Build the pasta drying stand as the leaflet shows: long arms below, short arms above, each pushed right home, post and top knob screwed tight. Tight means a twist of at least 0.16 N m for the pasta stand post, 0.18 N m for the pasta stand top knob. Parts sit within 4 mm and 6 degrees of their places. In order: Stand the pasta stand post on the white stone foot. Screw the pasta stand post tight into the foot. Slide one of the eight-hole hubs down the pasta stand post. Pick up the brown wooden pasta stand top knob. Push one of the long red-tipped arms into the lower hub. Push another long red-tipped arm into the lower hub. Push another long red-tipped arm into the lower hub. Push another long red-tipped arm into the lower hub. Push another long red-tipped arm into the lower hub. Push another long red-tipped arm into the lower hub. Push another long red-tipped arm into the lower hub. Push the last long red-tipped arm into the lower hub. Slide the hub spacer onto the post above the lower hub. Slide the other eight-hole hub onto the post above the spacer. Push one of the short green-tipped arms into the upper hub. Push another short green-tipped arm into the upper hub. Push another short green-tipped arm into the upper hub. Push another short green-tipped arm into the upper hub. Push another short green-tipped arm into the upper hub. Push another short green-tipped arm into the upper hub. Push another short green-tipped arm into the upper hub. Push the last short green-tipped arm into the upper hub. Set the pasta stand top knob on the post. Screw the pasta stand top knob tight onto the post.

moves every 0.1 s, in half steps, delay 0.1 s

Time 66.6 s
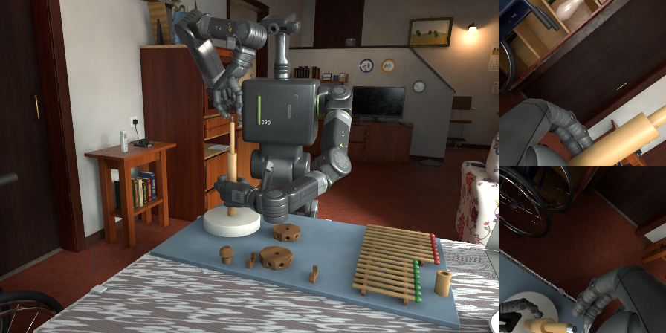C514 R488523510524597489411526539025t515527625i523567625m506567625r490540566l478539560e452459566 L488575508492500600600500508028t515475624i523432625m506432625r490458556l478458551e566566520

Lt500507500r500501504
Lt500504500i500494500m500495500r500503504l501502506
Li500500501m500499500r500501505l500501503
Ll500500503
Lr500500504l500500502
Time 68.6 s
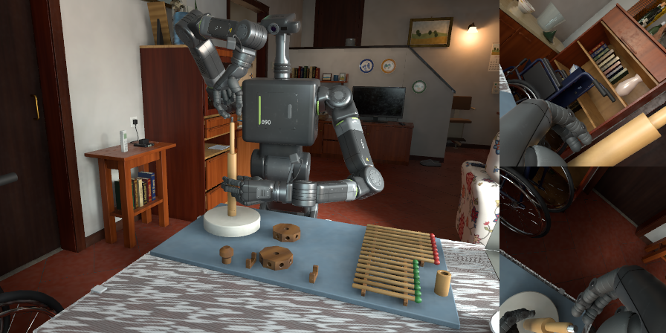C514 R488524510523597489411526539025t515527625i523567625m506567625r490540566l478539560e452459566 L489575508433499574574499567039t515481624i523427626m506426625r490460566l479461560e600584537

Lt500495500i500507500m500505500
Lt500495500i500507500m500505500
Lt500496500i500507500m500505500
Lt500496500i500504499m500505500
Lt500501500i500501499m500505500
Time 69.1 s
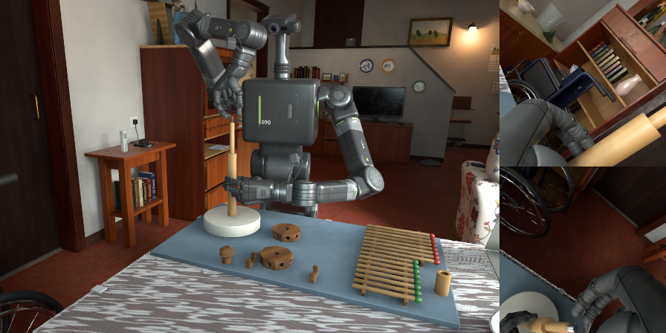C514 R488524510523597489411526539025t515527625i523567625m506567625r490540566l478539560e452459566 L489575508433499574574499567026t515475625i524434626m506435626r490460566l479461560e600584537

Lt500494498i500506498m500502499
Lt502481495i499512497m499507497r500500498l500500498
Lt503470490i498518495m499513494r500500497
Lt504468488i497519494m499515494l501500497
Li497520493m500515493r500500497
Lr500500497l501499497
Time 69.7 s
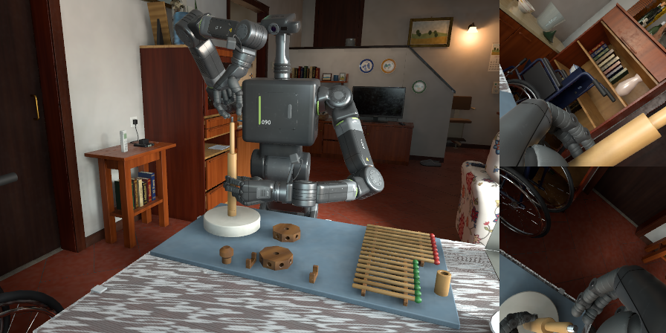C514 R488524510523597489411526539025t515527625i523567625m506567625r490540566l478539560e452459566 L489575508433499574574499567022t515472624i525436626m507435625r490460562l479461556e600584537

Lt503469488
Lr500500497l500500498
Ll500500498
Lr500499497l500500498
hold
